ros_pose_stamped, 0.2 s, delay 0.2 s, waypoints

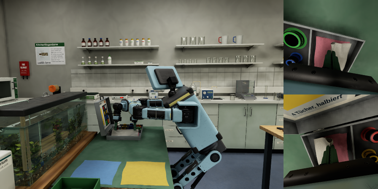R 646 -100 64, 9 16 -98, 0 -99 -16, 2. L 467 -98 65, 2 8 -100, 0 100 8, 2. Base. Camera 306 1522 579, 6 -99 -12, -100 -6 -1
right_pose: {position: {x: 0.6464, y: -0.0998, z: 0.0638}, orientation: {x: -0.996, y: 0.006, z: -0.043, w: 0.082}}
right_gripper: {position: 0.0018}
left_pose: {position: {x: 0.4673, y: -0.0981, z: 0.0651}, orientation: {x: 0.001, y: 0.999, z: 0.040, w: 0.010}}
left_gripper: {position: 0.0021}
base: {forward: 0.0000, left: 0.0000, turn_left: 0.000}

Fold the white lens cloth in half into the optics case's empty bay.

right_pose: {position: {x: 0.6474, y: -0.1360, z: 0.0355}, orientation: {x: -0.993, y: 0.006, z: -0.044, w: 0.109}}
right_gripper: {position: 0.0000}
left_pose: {position: {x: 0.4664, y: -0.1340, z: 0.0356}, orientation: {x: 0.001, y: 0.999, z: 0.049, w: 0.006}}
left_gripper: {position: 0.0054}
base: {forward: 0.0001, left: -0.0005, turn_left: 0.000}
